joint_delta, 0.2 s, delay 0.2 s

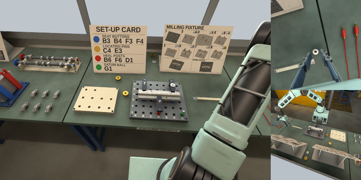R joints 32 52 -17 69 15 60 -49, 501 -409 41, 1 -1 -100, -1 -100 1, 38. Torso joints 294. Base. Camera -4 140 624, 63 4 -77, 6 -100 0

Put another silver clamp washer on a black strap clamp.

R501515504505502480499495 B500500500
